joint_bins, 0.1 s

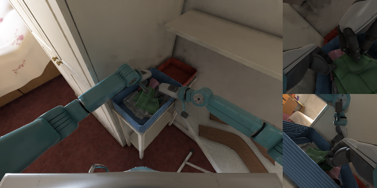R joints 31 39 -52 96 69 -25 -27, 482 -81 904, 25 36 -90, 52 73 44, 0, tips 14 39 125, 22 50 126, 3 47 125. L joints 46 7 -54 76 23 -57 23, 549 -26 904, 7 -7 -100, -86 50 -10, 0, tips 21 -38 123, 19 -53 125, 6 -45 124. Torso joints 391. Base. Head 0 54. Camera 115 0 1437, 58 0 -81, 0 -100 0

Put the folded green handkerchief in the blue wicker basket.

129 128 127 124 136 129 121 0 128 128 128 128 128 128 128 128 128 129 125 128 122 128 131 127 0 128 128 128 128 128 128 128 128 128 128 128 128 128 128 128
